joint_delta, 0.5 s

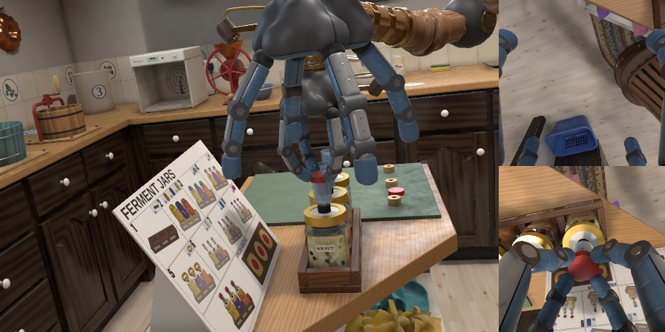R joints -2 11 -15 94 2 -105 9, 608 -111 222, 1 -2 -100, 99 13 1, 36, tips 0 -26 179, 29 0 179, 0 30 179, -27 0 179. L joints -12 27 10 89 -5 -116 90, 712 192 344, 0 0 -100, 0 -100 0, 195, tips 0 110 179, 110 0 179, 0 -110 179, -110 0 179. Torso joints 690. Base. Camera 912 736 491, -19 -94 -26, -96 24 -14

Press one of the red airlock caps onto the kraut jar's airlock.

R501495500496500513494485t500510495i486501494m500483492r516501492 B500500500
